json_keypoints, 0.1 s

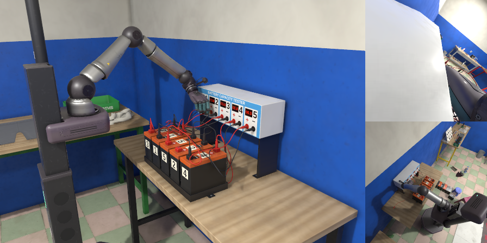R 636 -103 1045, 7 -17 -98, -7 -98 16, 0, tips 17 35 106, 19 54 108, 6 45 63, -10 43 56, -22 42 51. Base. Camera -217 -1295 1502, 49 81 -32, 85 -52 -2
{"arm": {"points": [627.3, -82.5, 1163.2, 636.9, -93.0, 1043.6, 635.4, -112.7, 1046.9], "thumb": [16.9, 35.3, 105.6], "index": [18.9, 54.5, 108.1], "middle": [6.3, 45.2, 62.6], "ring": [-10.4, 43.1, 55.6], "little": [-21.9, 41.9, 50.8]}, "base": [0.0, 0.0, 0.000]}

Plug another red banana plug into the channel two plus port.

{"arm": {"points": [631.6, -82.9, 1163.4, 641.4, -93.3, 1043.8, 639.9, -113.2, 1047.1], "thumb": [20.9, 56.8, 92.1], "index": [24.8, 30.5, 87.2], "middle": [6.3, 44.4, 63.2], "ring": [-10.6, 43.4, 55.4], "little": [-21.5, 41.8, 50.7]}, "base": [0.0, -0.2, 0.000]}
